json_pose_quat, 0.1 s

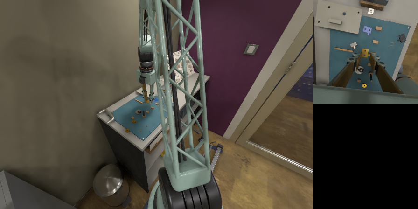R 517 -402 70, 0 0 -100, -100 -4 0, 35. Head -53 39. Camera 31 142 618, 46 -62 -63, -80 -60 0
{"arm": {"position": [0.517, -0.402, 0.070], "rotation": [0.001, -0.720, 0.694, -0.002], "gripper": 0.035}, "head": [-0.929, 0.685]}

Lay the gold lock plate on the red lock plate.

{"arm": {"position": [0.518, -0.458, 0.090], "rotation": [0.001, -0.798, 0.603, -0.001], "gripper": 0.029}, "head": [-0.928, 0.683]}
